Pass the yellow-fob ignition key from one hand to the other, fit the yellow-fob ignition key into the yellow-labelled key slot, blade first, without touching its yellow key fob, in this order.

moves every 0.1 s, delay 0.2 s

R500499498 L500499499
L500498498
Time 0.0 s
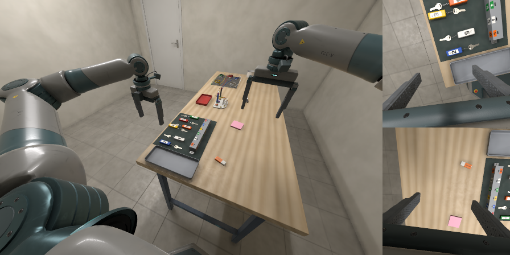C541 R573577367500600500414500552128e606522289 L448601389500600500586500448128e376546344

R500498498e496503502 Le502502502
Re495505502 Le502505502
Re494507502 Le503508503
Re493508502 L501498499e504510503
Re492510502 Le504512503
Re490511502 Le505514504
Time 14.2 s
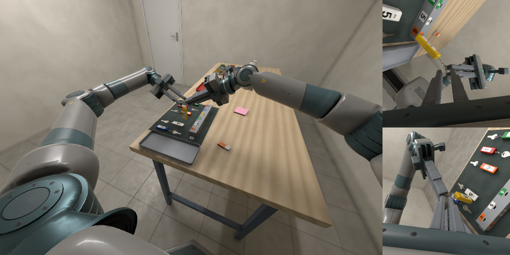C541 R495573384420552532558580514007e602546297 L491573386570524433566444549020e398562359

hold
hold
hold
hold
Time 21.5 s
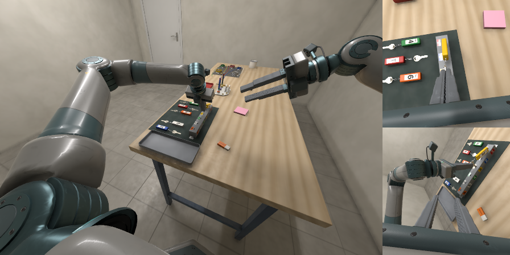C541 R547553360420551532558580514040e637541265 L519600410521587545591500458001e420536367

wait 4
L499499500
hold
hold
hold
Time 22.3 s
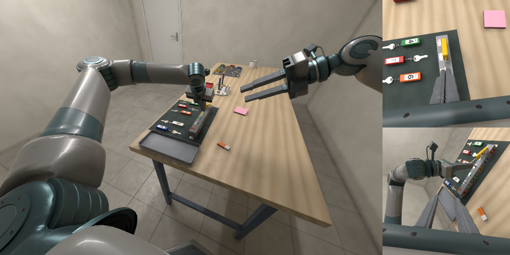C541 R547553360420551532558580514040e637541265 L518600410521587545591500458001e420536367

hold
L501498498
hold
L501499498
L500501498
L500502498
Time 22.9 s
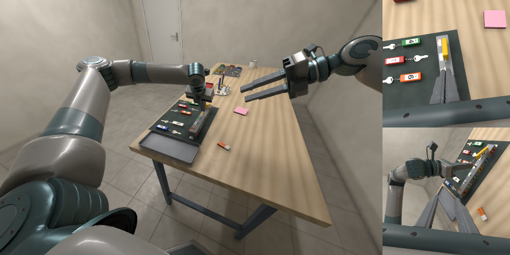C541 R547553360420551532558580514040e637541265 L518600410521587545591500458001e420536367

L500503499
L500504499
L500505499
L500506499
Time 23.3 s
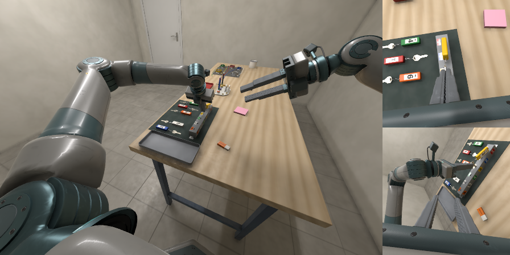C541 R547553360420551532558580514040e637541265 L518601410521587545591500458001e420537367

L500506499
L500506499
L500506498
L500506498
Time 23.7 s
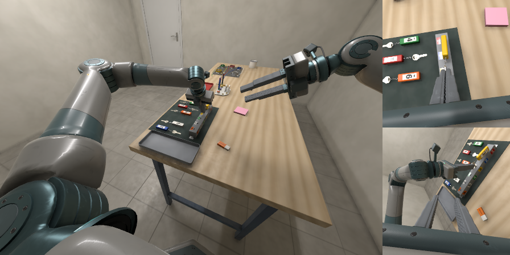C541 R547553360420551532558580514040e637541265 L518603410521587545591500458001e420538367

L500506499
L500506499
L500506499
L500505499
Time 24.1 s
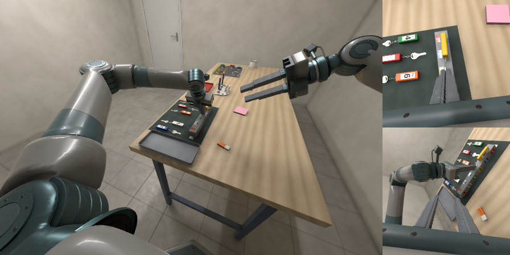C541 R547553360420551532558580514040e637541265 L518606410521587545591500458001e420539368

hold
hold
hold
L500500498499500501512e505497501
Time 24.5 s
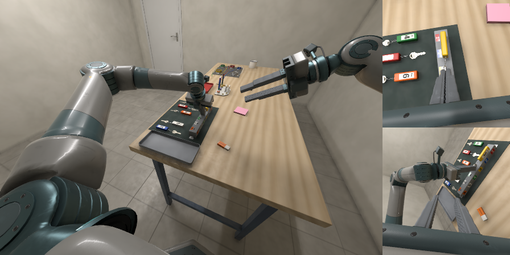C541 R547552360420551532558580514040e637541265 L518607411521586546591500458001e420540368

L500497498e503494500
L499492497500500500500e503495500
L498486495e500495499
L497478491e498492498
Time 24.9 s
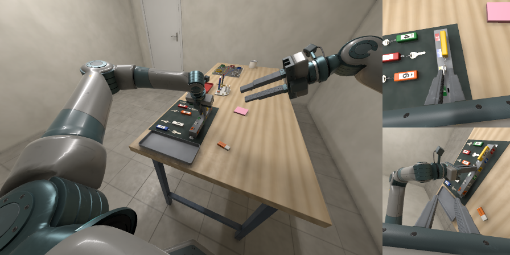C541 R547553360420551532558580514040e637541265 L518606410521587545591500458013e420538367

L496470488500500500509e495486496
L495460486
L494451486500500500506
L495450486
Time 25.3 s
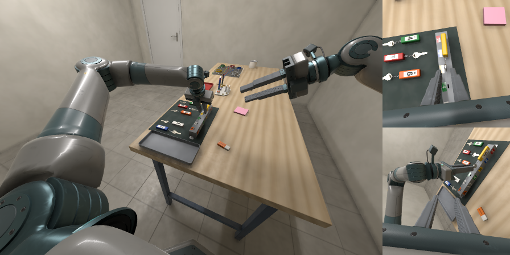C541 R547553360420551532558580514040e637541265 L517597407521587545591500458022e418534366

L495454487
L496465490
L498476493
L499487496
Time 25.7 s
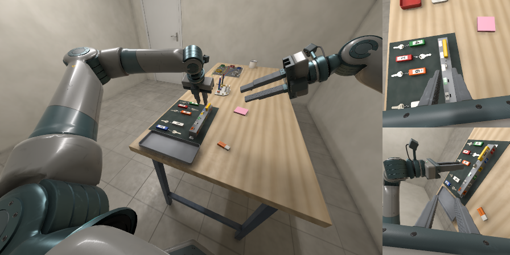C541 R547552360420551532558580514040e637541265 L515582403521586545591500458028e416528364

L500493498500500501503
hold
L500499499500500500500
hold
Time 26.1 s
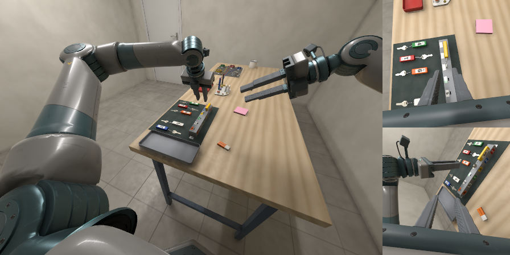C541 R547553360420551532558580514040e637541265 L515579402521587545591500458031e416526364

hold
hold
hold
hold
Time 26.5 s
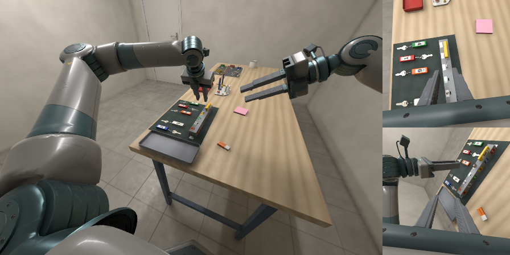C541 R547553360420551532558580514040e637541265 L515579402521587545591500458031e416527364

hold
hold
hold
hold
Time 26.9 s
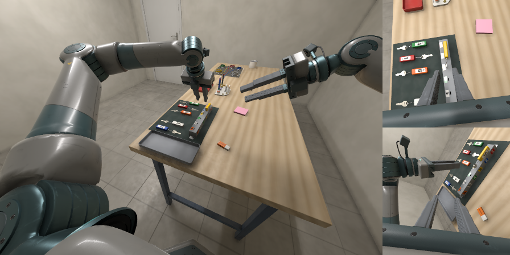C541 R547553360420551532558580514040e637541265 L515579402521587545591500458031e416527364

hold
hold
hold
hold
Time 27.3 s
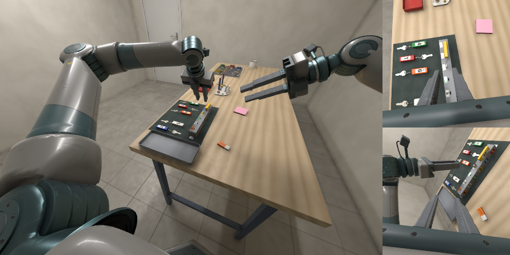C541 R547553360420551532558580514040e637541265 L515579402521587545591500458031e416527364

done
